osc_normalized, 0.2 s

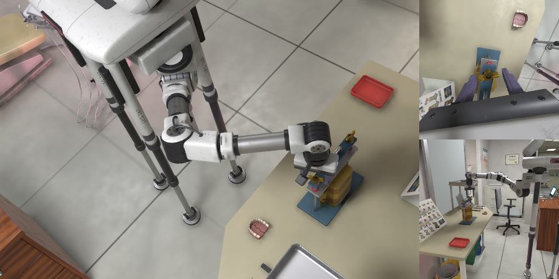R 785 51 1054, 0 -1 -100, -87 -49 1, 56. Base. Camera 1197 -423 2298, -50 23 -84, 65 74 -18

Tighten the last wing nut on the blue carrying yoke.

[0.000, 0.000, 0.000, 0.000, 0.000, 0.000, 0.46, 0.000, 0.000, 0.000]
